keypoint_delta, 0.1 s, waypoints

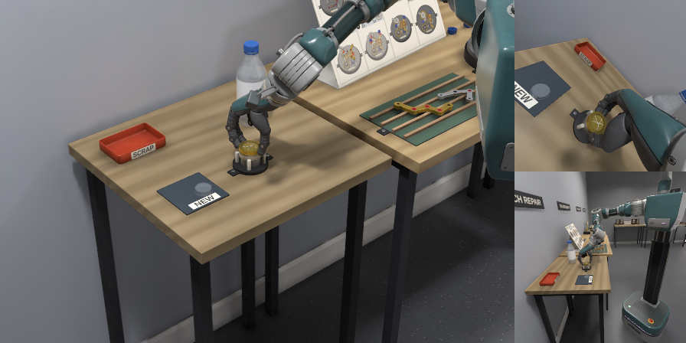R -18 897 1440, 2 100 1, -76 1 65, 38, tips 15 19 124, 24 73 125, 6 73 125, -10 43 56, -22 42 50. Base. Camera 946, 0 56 83, 100 1 0

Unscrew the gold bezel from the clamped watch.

R500500499499500530501500474t501515497i498493499m499495498r500500500l501499500 B500500500
